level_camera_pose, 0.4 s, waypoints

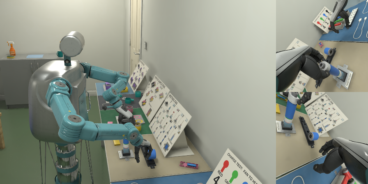R 38 787 1193, 0 100 0, 71 0 70, 44, tips 15 17 124, 23 76 125, 6 76 125. L -56 736 1425, 0 100 0, -96 0 28, 30, tips 16 -23 124, 24 -69 125, 6 -67 126. Base. Camera 920, 1 34 94, 100 -2 0
R510697548500600500571500570044t500500500i500500500m500500500 L486684606500600500404500528030t500500500i500500500m500500500 B500500500

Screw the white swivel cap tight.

R510697548500600500571500570045i500501500m500499500 L486684606499600500448500585009t504456480i497523493m499519491
